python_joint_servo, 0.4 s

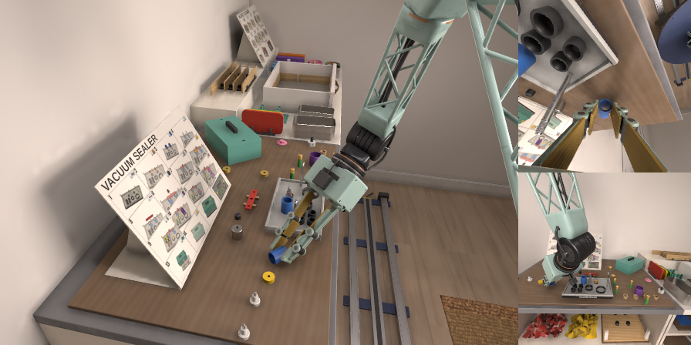R joints 66 38 124 54 54 21, 448 -394 49, 48 52 -71, -73 68 1, 31. Torso joints 69. Base. Camera 387 226 674, 17 -82 -55, -97 -22 2
arm.servo_j([1.150, 0.663, 2.165, 0.936, 0.945, 0.365])
arm.gripper.move(0.031)
torso.move(0.069)
base.move(0.000, 0.000, 0.000)

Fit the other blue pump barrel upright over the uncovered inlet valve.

arm.servo_j([1.121, 0.510, 2.158, 0.838, 0.945, 0.499])
arm.gripper.move(0.000)
